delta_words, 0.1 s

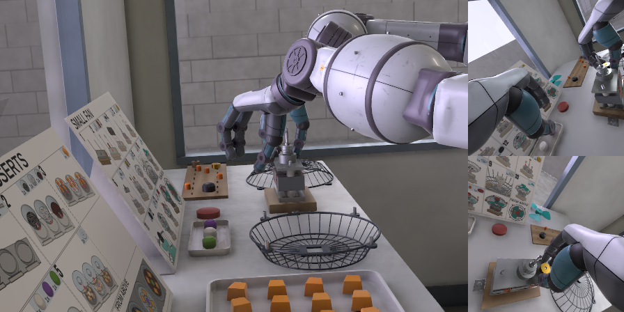R 100 272 1385, 0 100 0, -88 0 48, 28, tips 21 34 153, 30 83 155, 5 82 154. L 15 239 1167, -24 94 25, 66 35 -67, 40, tips 22 -28 153, 30 -88 154, 6 -88 154. Base. Camera 386, -1 20 98, 100 5 0

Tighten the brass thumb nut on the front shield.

R up 9 near 1 tipaway 0 close 7t501506499i500496499m500498500 L right 0 close 1t500500500i500501500m500501500 B500500500
